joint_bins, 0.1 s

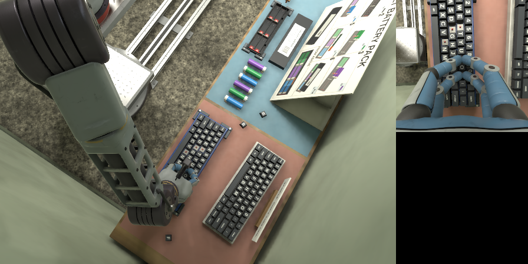R joints 34 56 93 -151 -50 123, 696 -230 52, 1 44 -90, 100 -1 1, 0, tips 18 -6 147, 18 7 148, -18 8 147, -18 -6 147. Torso joints 546. Camera 771 -305 926, -13 23 -97, 84 54 2

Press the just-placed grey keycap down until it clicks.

128 129 127 128 128 128 0 128 128 128 128 128 128 128 128 128 128 128 127 128
